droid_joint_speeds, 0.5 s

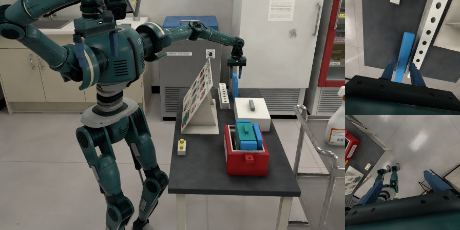R joints -6 133 37 91 -44 109 -153, 345 -335 571, 0 0 -100, 0 -100 0, 110. L joints 84 91 -119 40 -62 68 -112, 197 788 129, 0 1 -100, -82 -58 0, 38. Torso joints 454. Base. Camera 1134 -951 880, -57 68 -46, 78 63 -2

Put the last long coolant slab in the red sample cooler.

[0.00, 0.00, 0.00, 0.00, 0.00, 0.00, 0.00, 0.00, 0.00, 0.00, 0.00, 0.00, 0.00, 0.00, 0.00, 0.77, 0.000, 0.000, 0.000, 0.000]
